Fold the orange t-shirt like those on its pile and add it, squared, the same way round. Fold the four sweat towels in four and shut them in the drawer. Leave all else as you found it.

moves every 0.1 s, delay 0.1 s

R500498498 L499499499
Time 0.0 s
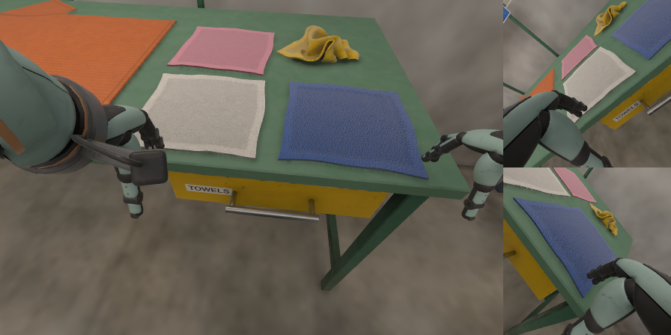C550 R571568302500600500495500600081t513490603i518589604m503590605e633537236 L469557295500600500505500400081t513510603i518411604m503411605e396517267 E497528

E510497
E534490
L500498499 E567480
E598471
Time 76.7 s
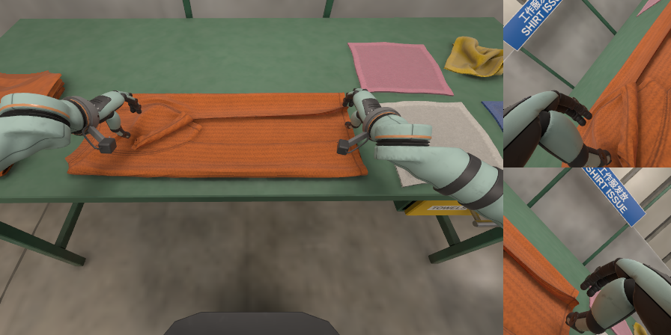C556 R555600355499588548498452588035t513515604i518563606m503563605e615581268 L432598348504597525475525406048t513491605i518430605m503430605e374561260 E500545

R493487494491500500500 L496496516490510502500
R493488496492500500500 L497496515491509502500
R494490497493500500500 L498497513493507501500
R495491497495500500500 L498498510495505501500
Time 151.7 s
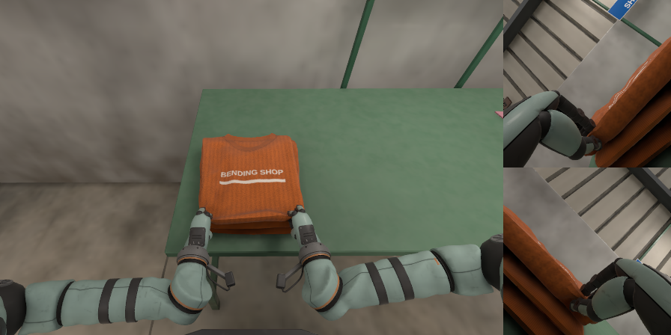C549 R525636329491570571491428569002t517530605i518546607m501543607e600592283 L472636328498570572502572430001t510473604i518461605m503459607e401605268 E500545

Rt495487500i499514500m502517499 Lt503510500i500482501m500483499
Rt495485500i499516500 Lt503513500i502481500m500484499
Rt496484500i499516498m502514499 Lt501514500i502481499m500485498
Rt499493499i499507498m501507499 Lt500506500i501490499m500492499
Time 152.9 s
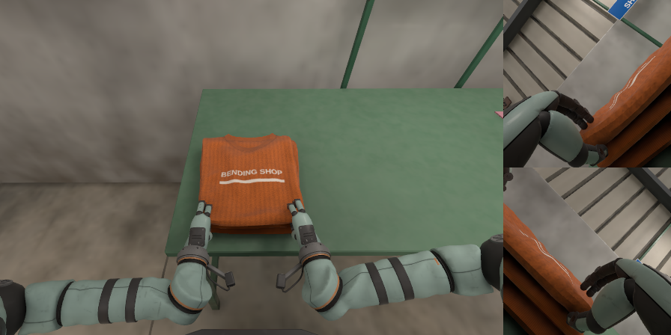C549 R525636329491570571491428569034t513516604i518562605m503563606e600592283 L472636328498570572502572430034t513484605i518438605m503438605e401605268 E500545

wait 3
R501498494 L500499494t500501500
R502497487499501500500 L499498487499500500500
R503495482497501500500e505501494 L498495482498501500500t500499500
R504492480496500500500e507498495 L496492481496502500500
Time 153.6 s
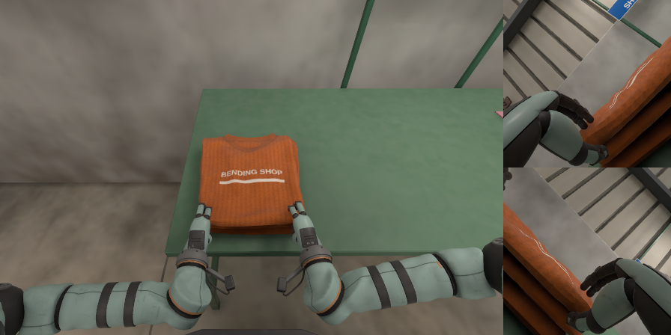C549 R526636325491571570491429570034t513516604i518562605m503563606e601593280 L472636324498571571501571429035t512485605i518438605m503438605e400606265 E500545

R507489483493499499500e513490497 L491489486492504501500
R511487487489498498500e518481500 L487486491488505501500
R516484492487497498500e521470502 L484484494487506501500
R519483495486496498500 L482483496487507501500
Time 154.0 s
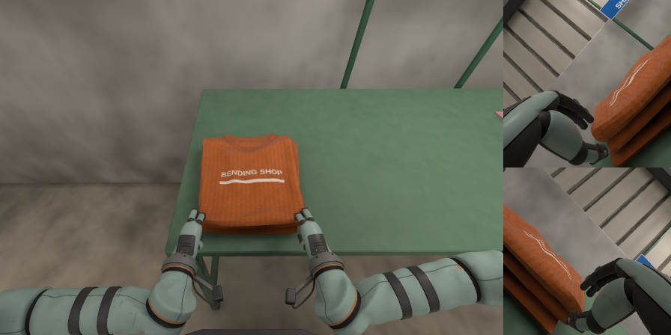C549 R530632319491580560488440579034t513516604i518562605m503563606e609585281 L468632318502580560496560420034t512484605i518438605m503438605e390597265 E500545

R519483499486496498500 L481483497487506501500
R518485501487497497500 L482485497486505501500e477461507
R518486503487497497500 L482486499486505502500
R518487504486497497500 L482487502486505503500
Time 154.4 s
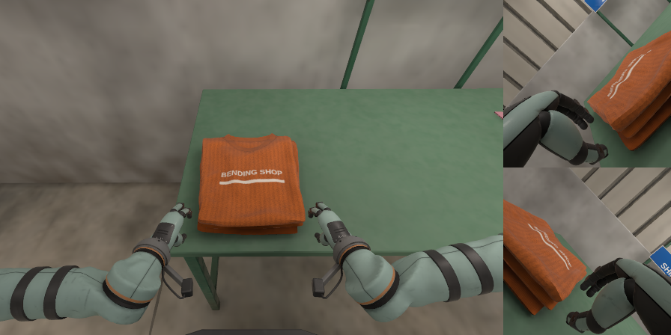C549 R539625318492591541481458589034t513516604i518562605m503563606e618567281 L460625317506591542487542410034t512484605i518438605m503438605e380580267 E500545

R518488505486497496500 L482488504486504503500
R518489505486497496500 L482489505486504503500
R516490505487498497500 L484489506487504503500
R515491505489498498500 L485491507489503502500
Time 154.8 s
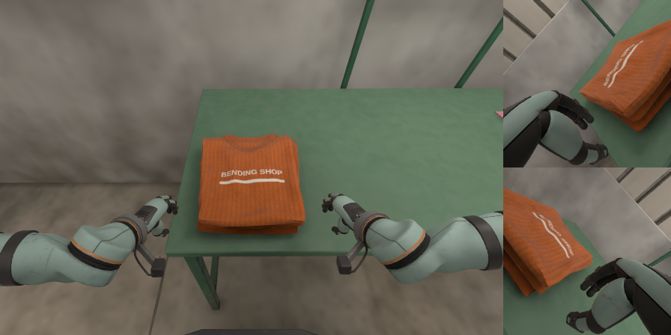C549 R547621320495598521475479595034t513516604i518562605m503563606e622551278 L451621318504598521479521405034t512484605i518438605m503438605e374562268 E500545

R512493505492498498500 L488494506491502501500
R509495504494499498500 L491495504494502501500
R505496502496500499500e500490500 L495496502497501501500
Re500494501
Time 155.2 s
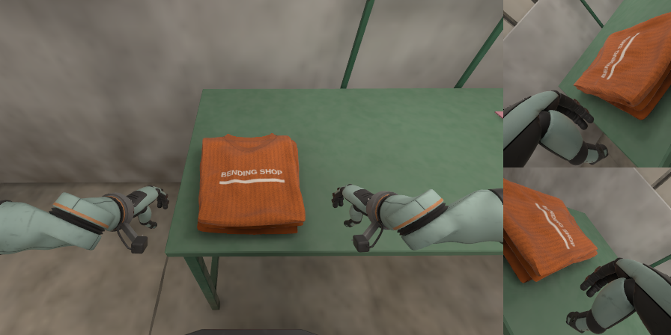C549 R551619322498600509473491596034t513516604i518562605m503563606e623544276 L447619320502600509476509403034t512484605i518438605m503438605e373555267 E500545

R500499499
L500499499
hold
hold
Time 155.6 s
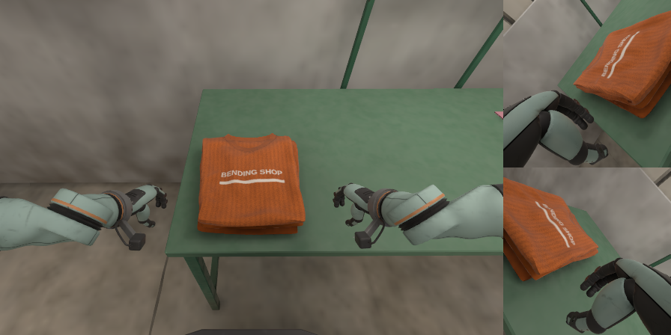C549 R552619322498600508473491596034t513516604i518562605m503563606e623543277 L447619320502600509476509403034t512484605i518438605m503438605e373555267 E500545

R500499507500501500500t500495500i500506500m500506500 L500499507499499500500t500505499i500495500m500495500
R499499516499502500500t500491500i500510500m500509500 L500499516499497500500t500510499i500490500m500490500
R499500523499504500500t500491500 L500500523499496500500t500509500
R498502528499505500500 L500502528498495500500
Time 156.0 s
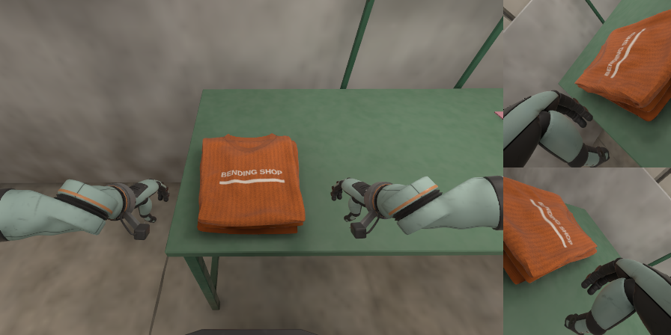C549 R551619328498600507477493597048t513509604i518570605m503570606e621544280 L446619327502600507479507402048t512491604i518430605m503430605e375556271 E500545

R498503534498506500500e484501521 L500503534498494500500e514503521
R498504538498507500500e482501522 L500505538498493501500
R497505539498508499500e478504524 L501505540498492501500
R497507540498508499500 L501506540498492500500
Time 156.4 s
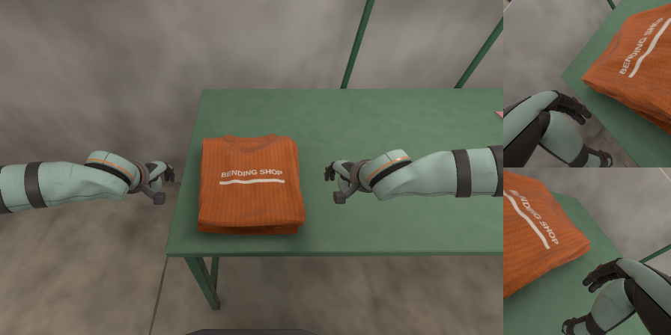C549 R550622345499600503487497599052t512507604i518572605m503571606e613545289 L446622343501600503490503401053t512493605i518428605m503428605e382558281 E500545

R497508540498507500500 L502508539499493500500
R497508539499507500500 L502509539499493501500
R497509538499506500500 L502509539499494501500
R497510537500504499500 L502510538500496500500
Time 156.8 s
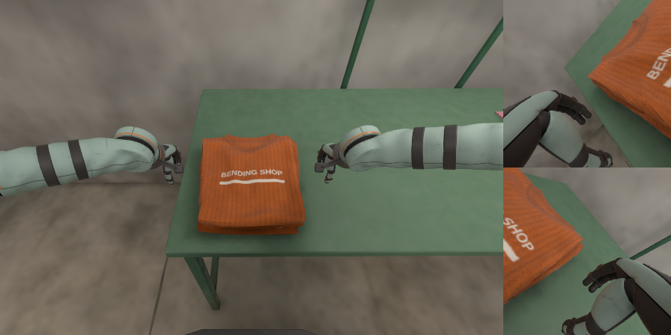C549 R549627363499600500497500600052t512507604i518572605m503571606e602549298 L447627361500600500500500400053t512493605i518428605m503428605e392563290 E500545

R497512536 L501512538
R497514535e472514515 L500513538
R497516534 L502515536
R496516533501500500500 L504517534
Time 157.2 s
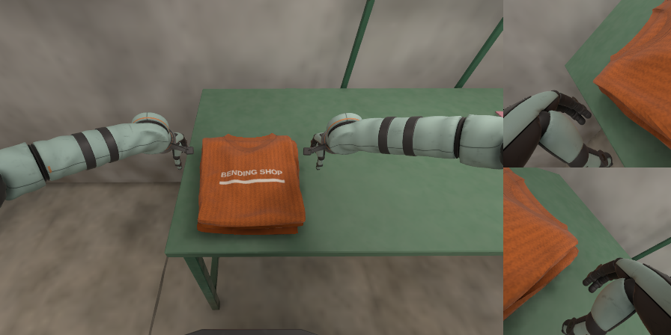C549 R547633379500600500499500600052t512507604i518572605m503571606e590555304 L448633378500600499502499400053t512493605i518428605m503428605e405568297 E500545

R496516529 L508516528
R495514523 L513514519
R490510513 L516509510
R486505504 L515504504
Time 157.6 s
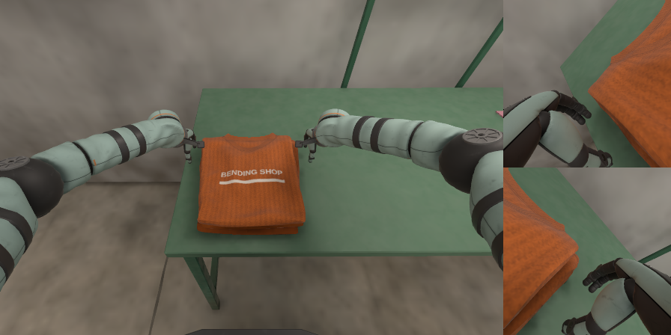C549 R543639389500600500499500600052t512507604i518572605m503571606e577563307 L453640388500600500502499400053t512493605i518428605m503428605e419572302 E500545

R490501499 L509501500
hold
R500499498500500500500
hold
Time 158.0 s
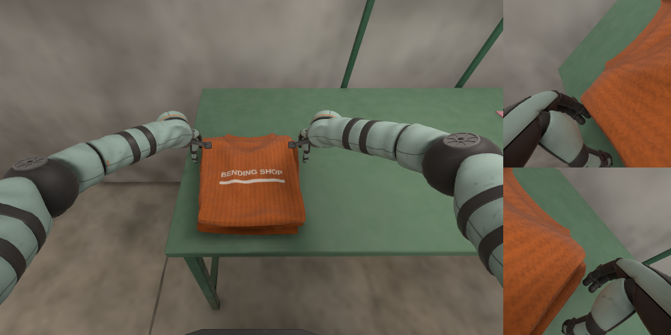C549 R541640390500600500499500600052t512507604i518572605m503571606e574564308 L455640389500600500501500400053t512493605i518428605m503428605e421573303 E500545

hold
hold
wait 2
R500498497 L500497497
hold
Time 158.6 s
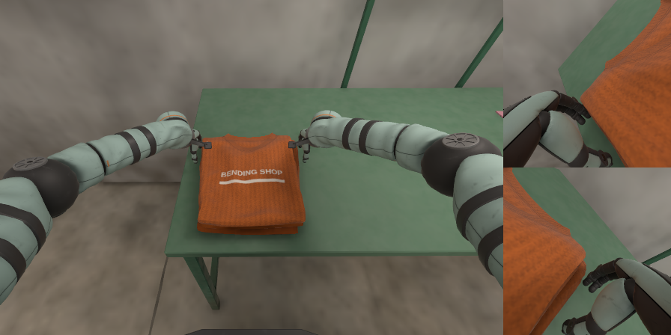C549 R541640390500600500499500600052t512507604i518572605m503571606e575564307 L455640388500600500502500400053t512493605i518428605m503428605e421573303 E500545

hold
hold
R499498498 L502498498
R497498498 L503498498
R495498498 L505498498
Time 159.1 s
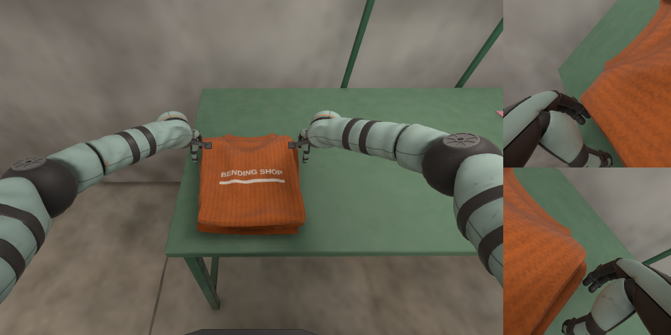C549 R540640390500600500499500600052t512507604i518572605m503571606e574564307 L456640388500600500501500400053t512493605i518428605m503428605e421573303 E500545

R493498498 L506498499
R492498498 L506498499
R492498498 L506498498e508497503
R493498498 L507498498
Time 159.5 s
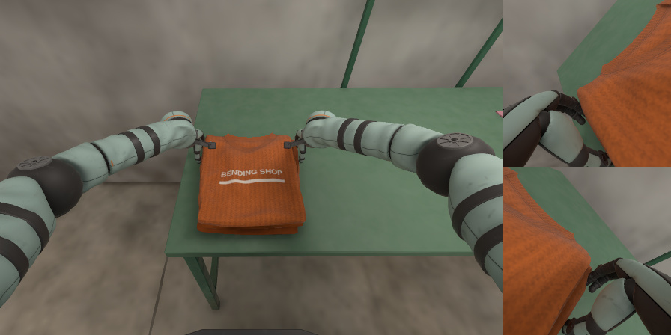C549 R537640390500600500499500600052t512507604i518572605m503571606e572565308 L458640388500600500502500400053t512493605i518428605m503428605e423572303 E500545

R494497498 L507498499
R493498498 L507498498
R493498498 L506498498
R494498498 L505498498
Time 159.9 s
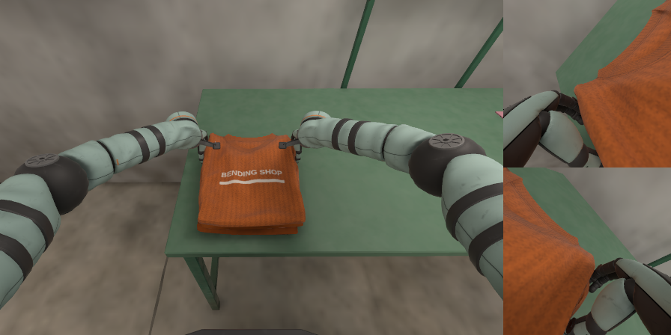C549 R534640390500600500499500600052t512507604i518572605m503571606e570565308 L461640389500600500502500400053t512493605i517428605m503428605e425572304 E500545

R495498498 L504499498
L503499498i501500500
Li502500500
hold
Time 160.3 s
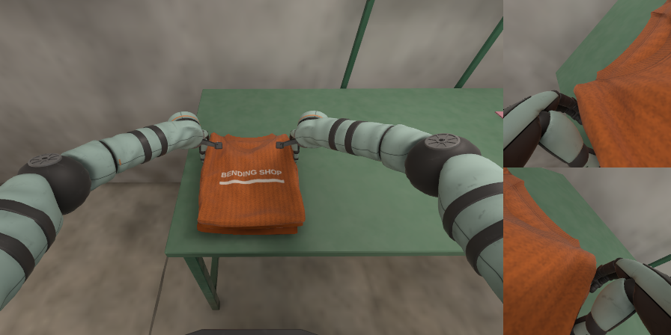C549 R533640390500600500499500600052t512507604i516572605m503571606e569565308 L462640389500600500502500400053t512494605i517428605m503428605e426572304 E500545

Ri502500500
L502499498i503501501
R500499498i503500500 L501499498
R506499498 L496499499
R513498499 L489499499
R521495497 L480496496i501500500
R525492493i499500500e522489497 L474492492i499500500
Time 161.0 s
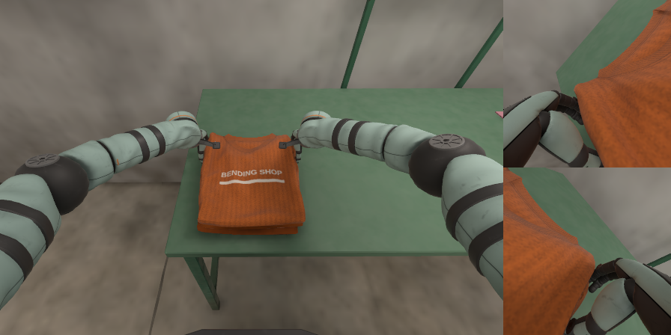C549 R537640390500600500499500600053t512506604i519572605m503571606e574564308 L458640389500600500502500400053t512494605i519429606m503428605e421572303 E500545

R525485486 L475485485
R522479479 L477479479
R516478473i499500500 L482478474
R510479469 L488479472
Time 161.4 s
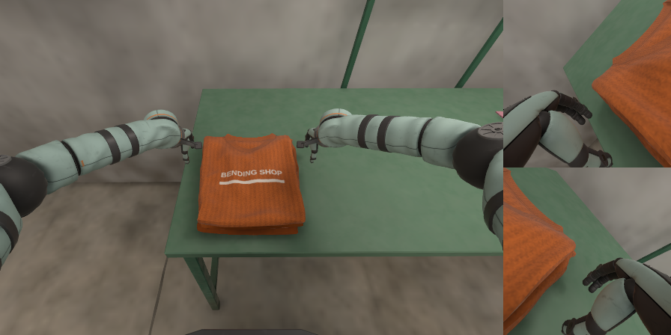C549 R547634384500600501499499600053t512506604i518572605m503571606e589555304 L448634382500600501502501400053t512493605i518429606m503428605e405567298 E500545

R506481467 L493480470
R505482466 L495482467
R504483465 L497484465e478486487
R503485465 L500485465
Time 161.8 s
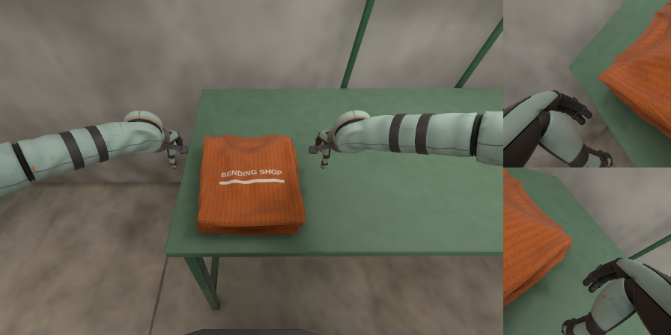C549 R550626370500600501499499600053t512506604i518572605m503571606e601548299 L445626368500600501502501400053t512493605i518429606m503428605e393562291 E500545

R502487467 L502487466
R501490470 L503489469
R500492476e508491493 L503491475
R500494481 L503494481
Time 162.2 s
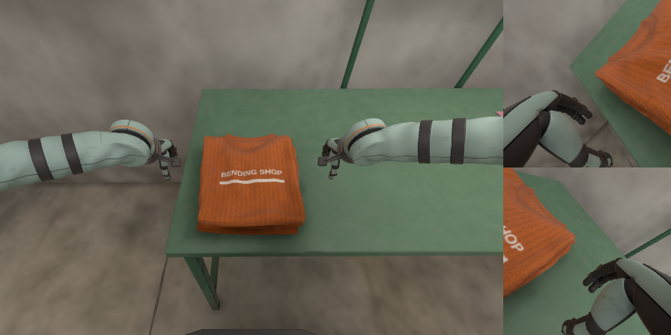C549 R551621356500600501499499600053t512506604i518572605m503571606e607543294 L446621355500600501501501400053t512493605i518429606m503428605e387558287 E500545

R500496489 L502497489
hold
hold
R500499499 L500498499
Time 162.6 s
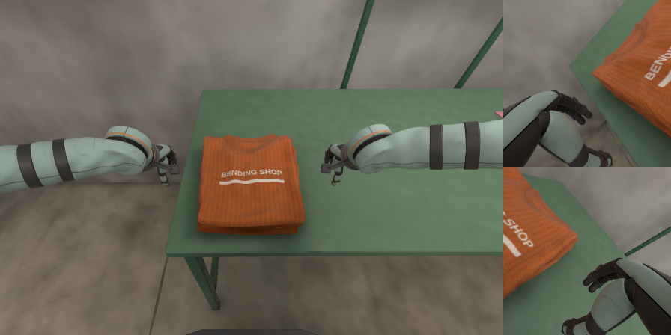C549 R551620353500600500499500600053t512506604i518572605m503571606e608543293 L446620351500600500502500400053t512493605i518429606m503428605e386558286 E500545

hold
hold
hold
B500497500
L500499499 B499492500
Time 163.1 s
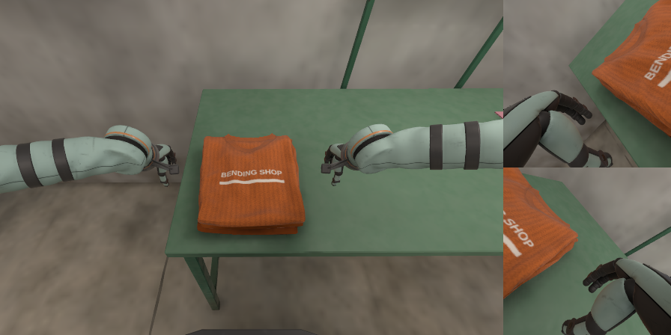C549 R551620353500600500499500600053t512506604i518572605m503571606e609543293 L446620351500600500501500400053t512493605i518429606m503428605e387558286 E500545

B499488500
B499484500
B499480500
B499476501
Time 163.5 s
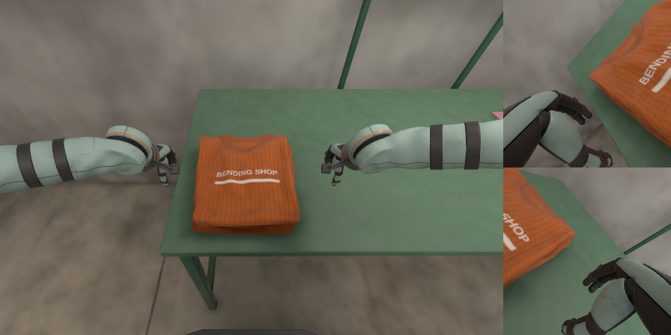C549 R552620353500600500499500600053t512506604i518572605m503571606e610543293 L446620351500600500501500400053t512493605i518429606m503428605e388558286 E500545

B498472501
B498469500
B498465500
B497461501
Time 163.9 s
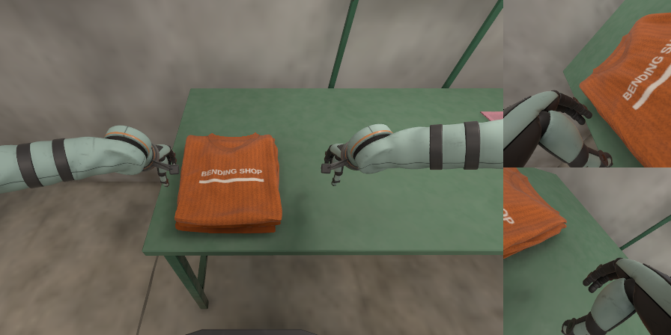C549 R551620353500600500499500600053t512506604i518572605m503571606e611543293 L446620351500600500501500400053t512493605i518429606m503428605e389558285 E500545

B497458501
B497455500
B497451500
B496448501
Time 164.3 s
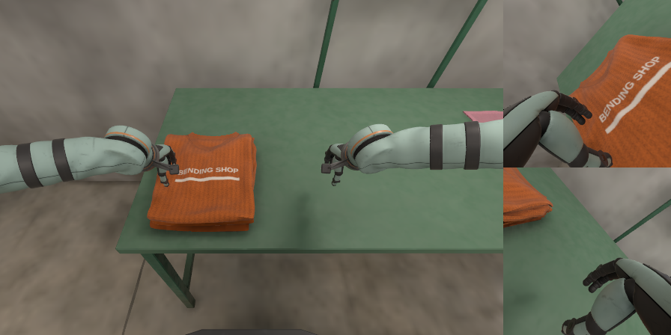C549 R551620353500600500499500600053t512506604i518572605m503571606e612543293 L446620351500600500501500400053t512493605i518429606m503428605e390558285 E500545

B496445501
B496443501
B496440501
B496437501
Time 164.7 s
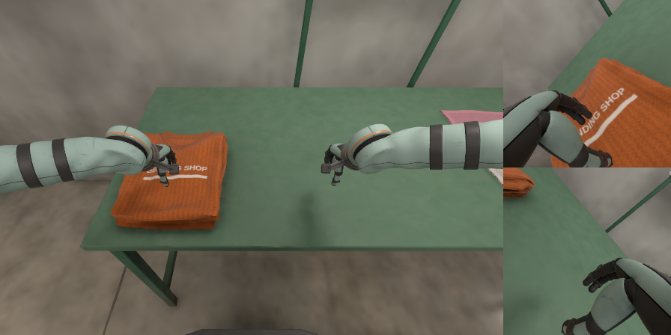C549 R551620353500600500499500600053t512506604i518572605m503571606e612543293 L446620351500600500501500400053t512493605i518429606m503428605e390558285 E500545

B496436501
B496434501
B496432501
B495431501
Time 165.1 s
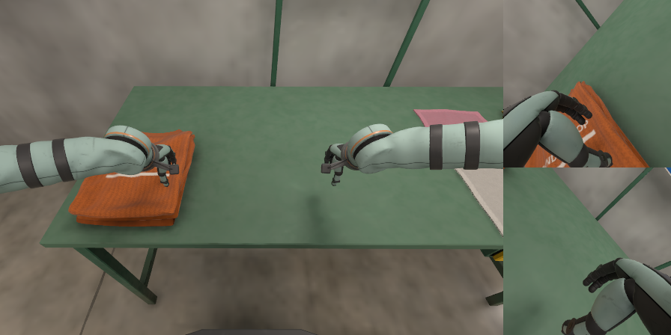C549 R551620353500600500499500600053t512506604i518572605m503571606e612543293 L446620351500600500501500400053t512493605i518429606m503428605e390558285 E500545

B495429501
B495428501
B495428501
B495427500
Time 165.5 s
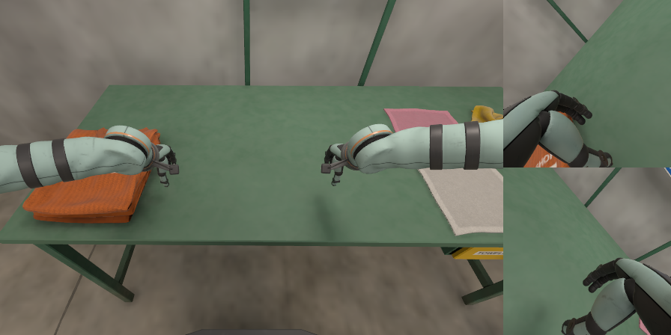C549 R551620353500600500499500600053t512506604i518572605m503571606e612543293 L446620351500600500501500400053t512493605i518429606m503428605e391558285 E500545

B495427501
B495426501
B495427501
B496427501
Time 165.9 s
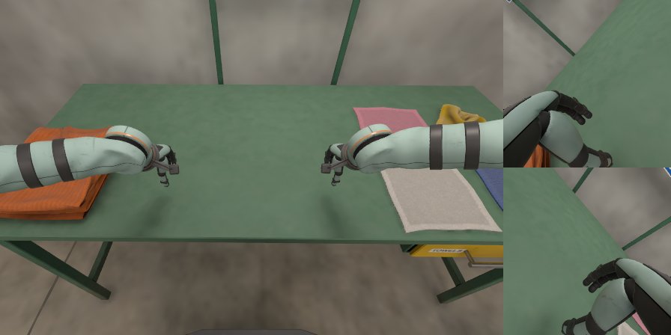C549 R551620353500600500499500600053t512506604i518572605m503571606e612543293 L446620351500600500501500400053t512493605i518429606m503428605e390558285 E500545

B496427501
B495428501
B495430501
B495431501
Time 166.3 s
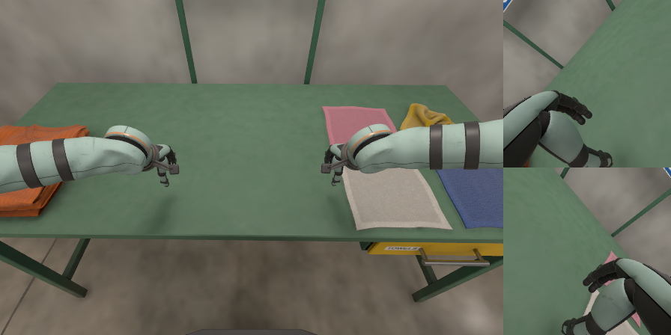C549 R551620353500600500499500600053t512506604i518572605m503571606e612543293 L446620351500600500501500400053t512493605i518429606m503428605e390558285 E500545

B496432501
B496434501
B496436501
B496438501
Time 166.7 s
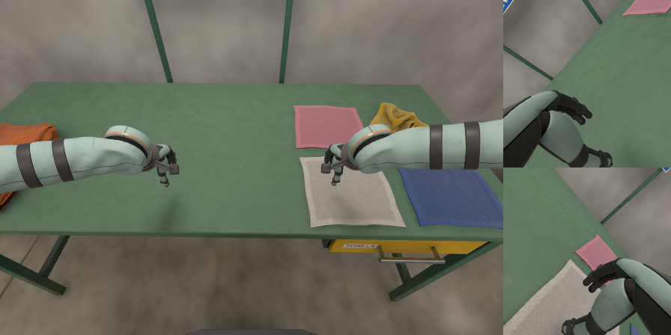C549 R551620353500600500499500600053t512506604i518572605m503571606e611543293 L446620351500600500501500400053t512493605i518429606m503428605e390558285 E500545

B496441500
B496443500
B496445501
B496449501
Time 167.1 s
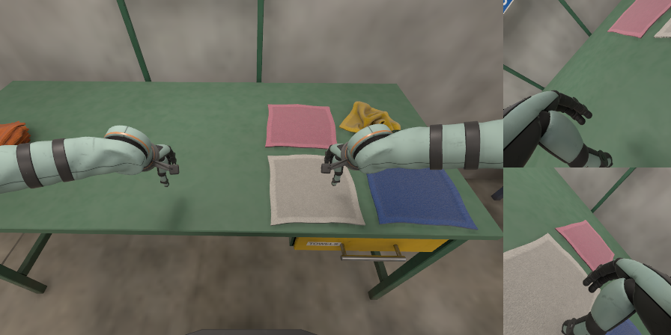C549 R551620353500600500499500600053t512506604i518572605m503571606e611543293 L446620351500600500501500400053t512493605i518429606m503428605e389558285 E500545

B497452501
B497454501
B497458501
B498462500
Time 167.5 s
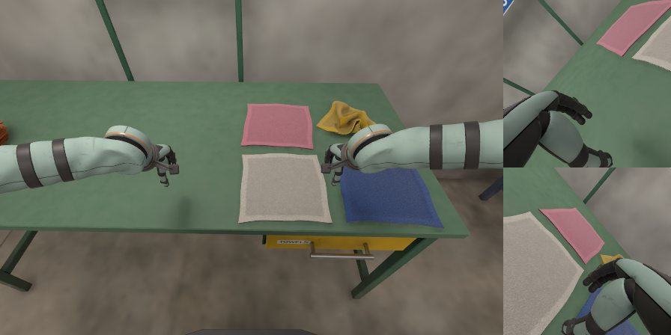C549 R551620353500600500499500600053t512506604i518572605m503571606e610543293 L446620351500600500501500400053t512493605i518429606m503428605e388558285 E500545

B498465500
B498468500
B498473501
B498477501
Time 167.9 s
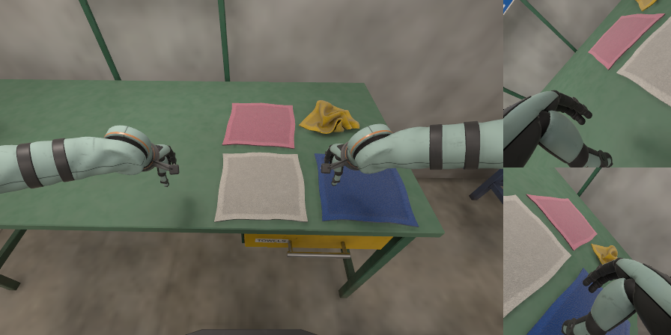C549 R551620353500600500499500600053t512506604i518572605m503571606e609543293 L446620351500600500501500400053t512493605i518429606m503428605e387558285 E500545

B499481500
B499484500
B499488500
B499493500
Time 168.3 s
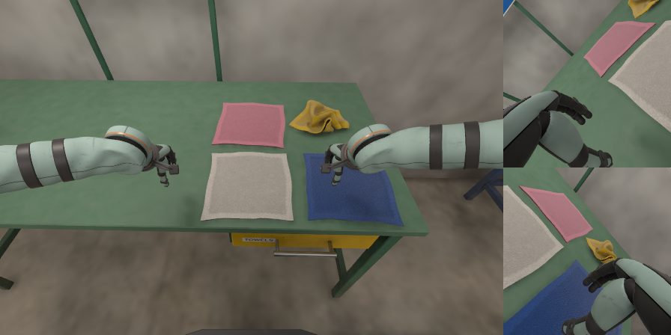C549 R551620353500600500499500600053t512506604i518572605m503571606e608543293 L446620351500600500502500400053t512493605i518429606m503428605e387558286 E500545

hold
hold
hold
hold
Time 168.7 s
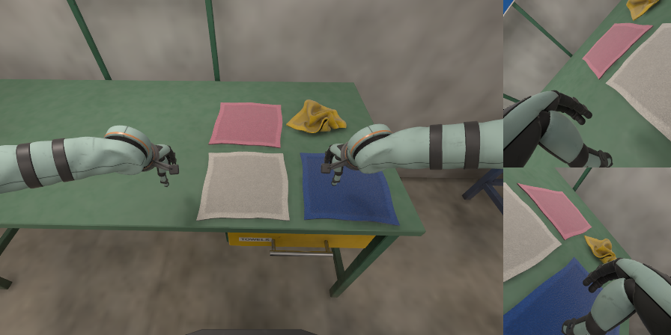C549 R551620353500600500499500600053t512506604i518572605m503571606e608543293 L446620351500600500501500400053t512493605i518429606m503428605e386558286 E500545

hold
hold
R501500499e501505500 L501500499
R500506499e504520499 L500506499e500517499
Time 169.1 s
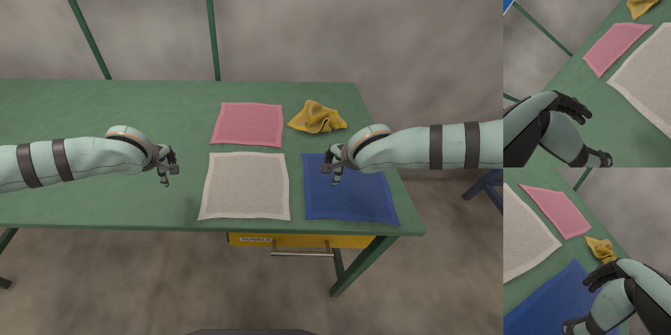C549 R551620353500600500499500600053t512506604i518572605m503571606e608543293 L446620351500600500501500400053t512493605i518429606m503428605e386558286 E500545

R499515499e507536498 L500515499e499531499
R500522499e508544498 L500522499e499538500
R500526499499500500500e507547498 L500526500499500500500e499541500
R500522500e505541499 L500522500e499536500
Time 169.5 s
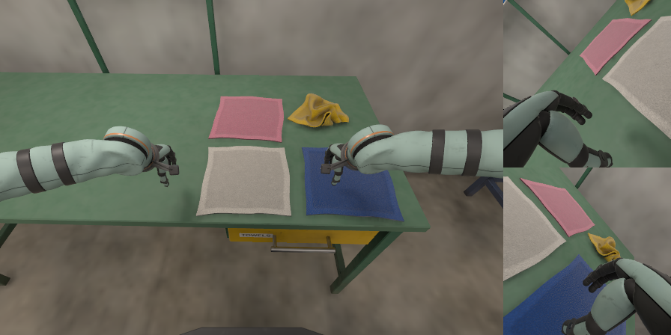C550 R551621350500600499499501600053t512506604i518572605m503571606e612554289 L446622348500600500501500400053t512493605i518429606m503428605e386567282 E500545

R500518499e505535500 L500518499e498530501
R500517498e505535500 L500517498501500500500e498530501
R500516498501500500500e505537499 L500516498e498531501
R500511499e505533499 L500510499e498528502
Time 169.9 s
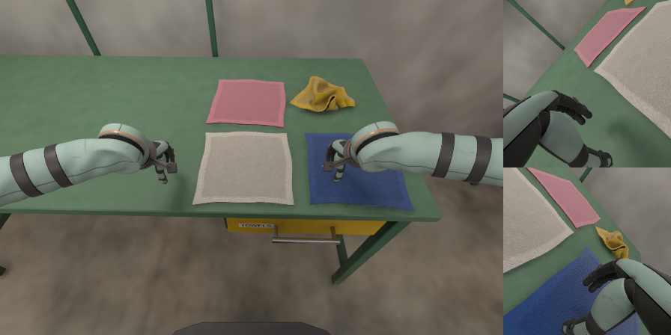C552 R551621345500600499499501600053t512506604i518572605m503571606e614560284 L446621343500600499502499400053t512493605i518429606m503428605e385570277 E500545

R500503499501500500500e503524499 L500502499501500500500e499519501
Re501511499 Le500508500
hold
hold
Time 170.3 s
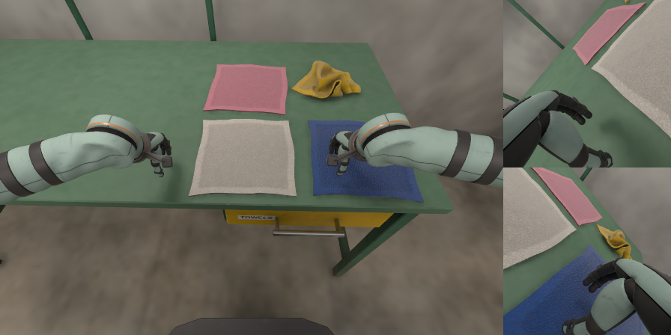C554 R551617342500600500499500600053t512506604i518572605m503571606e615560280 L446617340500600500502500400053t512493605i518429606m503428605e384569274 E500545

hold
R493497505t500503500i500497500m500497500 L505497506t500499500m500502501
R486495512t500508500i500492500m500492500 L510495514t500493500i499506500m500508501
R479494519t500509500i500491500m500491500 L514494521500501500500t500489500i499510500m500512500
